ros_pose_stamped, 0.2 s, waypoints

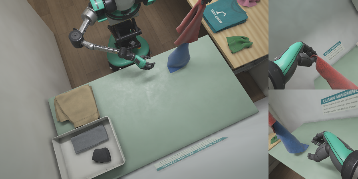R 603 11 143, -1 83 -56, 99 10 13, 45, tips 15 17 124, 21 77 125, 4 77 125, -13 77 121, -27 80 110. L 607 242 593, 63 -20 -75, -72 22 -66, 0, tips 17 -45 123, 25 -58 127, 4 -53 125, -13 -48 121, -28 -50 110. Base. Camera 1059 -291 1206, -27 9 -96, 38 92 -2
right_pose: {position: {x: 0.6025, y: 0.0105, z: 0.1429}, orientation: {x: -0.569, y: -0.675, z: -0.357, w: 0.305}}
right_gripper: {position: 0.0450}
right_thumb: {thumb_x: 0.0145, thumb_y: 0.0170, thumb_z: 0.1242}
right_index: {index_x: 0.0211, index_y: 0.0769, index_z: 0.1252}
right_middle: {middle_x: 0.0041, middle_y: 0.0771, middle_z: 0.1253}
right_ring: {ring_x: -0.0128, ring_y: 0.0773, ring_z: 0.1215}
right_little: {little_x: -0.0270, little_y: 0.0800, little_z: 0.1096}
left_pose: {position: {x: 0.6074, y: 0.2423, z: 0.5934}, orientation: {x: -0.554, y: 0.754, z: -0.285, w: 0.207}}
left_gripper: {position: 0.0000}
left_thumb: {thumb_x: 0.0168, thumb_y: -0.0448, thumb_z: 0.1228}
left_index: {index_x: 0.0252, index_y: -0.0579, index_z: 0.1270}
left_middle: {middle_x: 0.0037, middle_y: -0.0533, middle_z: 0.1251}
left_ring: {ring_x: -0.0126, ring_y: -0.0482, ring_z: 0.1215}
left_little: {little_x: -0.0277, little_y: -0.0503, little_z: 0.1096}
base: {forward: 0.0000, left: 0.0000, turn_left: 0.000}

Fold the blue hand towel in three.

right_pose: {position: {x: 0.6007, y: 0.0084, z: 0.1368}, orientation: {x: -0.567, y: -0.670, z: -0.361, w: 0.315}}
right_thumb: {thumb_x: 0.0146, thumb_y: 0.0176, thumb_z: 0.1242}
right_index: {index_x: 0.0210, index_y: 0.0770, index_z: 0.1252}
right_middle: {middle_x: 0.0041, middle_y: 0.0772, middle_z: 0.1253}
right_ring: {ring_x: -0.0127, ring_y: 0.0775, ring_z: 0.1215}
right_little: {little_x: -0.0270, little_y: 0.0802, little_z: 0.1095}
left_pose: {position: {x: 0.6063, y: 0.2310, z: 0.6147}, orientation: {x: -0.544, y: 0.746, z: -0.314, w: 0.222}}
left_thumb: {thumb_x: 0.0194, thumb_y: -0.0742, thumb_z: 0.1061}
left_index: {index_x: 0.0195, index_y: -0.0355, index_z: 0.1170}
left_middle: {middle_x: 0.0044, middle_y: -0.0445, middle_z: 0.1208}
left_ring: {ring_x: -0.0126, ring_y: -0.0486, ring_z: 0.1215}
left_little: {little_x: -0.0276, little_y: -0.0508, little_z: 0.1097}
base: {forward: -0.0001, left: 0.0000, turn_left: 0.000}
